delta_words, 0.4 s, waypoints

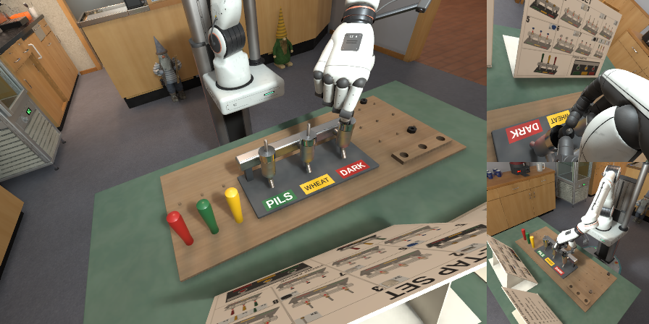R 201 357 483, 0 100 0, -46 -1 -89, 6, tips 25 47 154, 26 85 156, 9 64 89, -14 60 80, -31 59 72. Base. Camera 518, -10 70 71, 99 14 0

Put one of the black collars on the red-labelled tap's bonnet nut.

R left 1 down 13 tipaway 0 close 1i500500500m500500500r500500500l501500501
